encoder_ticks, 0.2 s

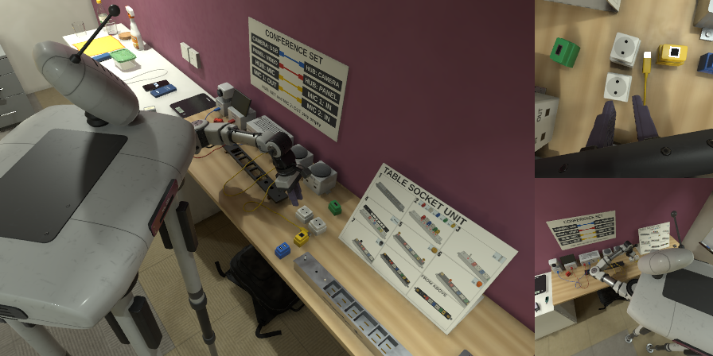R joints 5 83 75 117 -87 -87 -11, 424 -449 90, -11 -32 -94, -94 33 0, 24. Torso joints 553. Base. Camera -460 -492 1007, 72 12 -68, 16 -99 0
2099,2996,2906,3378,1060,1063,1922,24,553,0,0,2048

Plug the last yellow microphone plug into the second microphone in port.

2150,2991,2924,3362,1046,1080,2016,24,553,0,0,2048
